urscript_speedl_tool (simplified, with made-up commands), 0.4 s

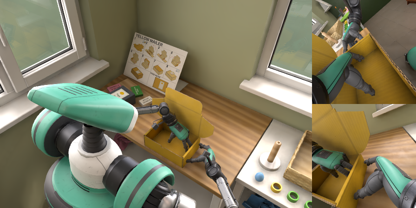R 183 1048 789, -65 54 54, 64 0 77, 96, tips 13 -11 123, 23 106 124, 6 106 126, -10 40 66, -22 39 60. L 109 1063 845, 1 100 -1, -81 1 59, 96, tips 15 12 123, 24 -106 124, 7 -106 126, -10 -40 66, -21 -39 60. Base. Camera 1886, -1 67 74, 100 1 0

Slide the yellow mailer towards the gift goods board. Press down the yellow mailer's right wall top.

right: speedl(in_tool([0.000, 0.000, 0.000, 0.00, 0.00, 0.00]), a=5)
right: rq_move(24)
right: set_thumb([0.002, -0.002, -0.002])
right: set_index([0.002, -0.001, 0.001])
right: set_middle([0.000, 0.000, 0.000])
right: set_ring([0.000, 0.000, 0.000])
right: set_little([0.000, 0.000, 0.000])
left: speedl(in_tool([0.000, 0.000, 0.000, 0.00, 0.00, 0.00]), a=5)
left: rq_move(0)
left: set_thumb([0.000, 0.000, 0.000])
left: set_index([0.000, 0.000, 0.000])
left: set_middle([0.000, 0.000, 0.000])
left: set_ring([0.000, 0.000, 0.000])
left: set_little([0.000, 0.000, 0.000])
set_base([0.020, 0.025, 0.002])
